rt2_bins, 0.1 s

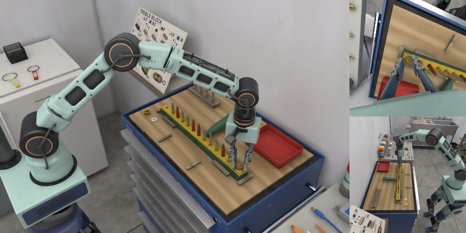R 533 -334 74, 0 0 -100, -56 83 0, 25. Base. Camera -55 -866 905, 43 65 -63, 81 -58 -6

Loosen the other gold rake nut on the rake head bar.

0 128 128 128 128 128 174 255 128 128 128
